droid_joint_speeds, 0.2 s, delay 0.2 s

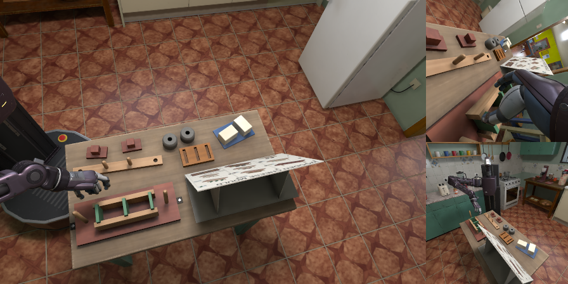R joints 115 39 -124 120 -120 39 -143, 492 -56 120, 24 -15 -96, 56 83 1, 59, tips 13 3 105, 20 75 106, 5 75 105, -8 33 55, -18 33 50. Torso joints 507. Base. Camera 853 -171 986, -12 45 -88, 89 44 11

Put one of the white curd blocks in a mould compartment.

[0.00, -0.03, 0.01, 0.00, -0.01, 0.03, 0.03, 0.26, 0.000, 0.000, 0.000, 0.000, 0.000, 0.000, 0.000, 0.000, 0.000, 0.000, 0.000, 0.000, 0.000, 0.000, 0.000, 0.000, -0.006, 0.057, -0.11]
